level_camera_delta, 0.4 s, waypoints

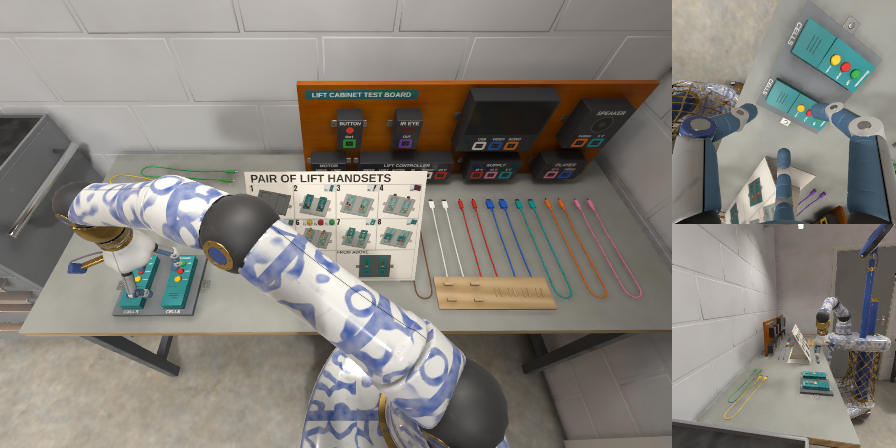R -410 655 322, 0 100 -1, 0 1 100, 70, tips 0 -42 147, 37 21 147, -37 21 147. Base. Camera 795, 0 82 58, 100 0 0

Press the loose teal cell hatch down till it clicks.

R500461500500500500501t500500500i500500500m499500500 B500500500
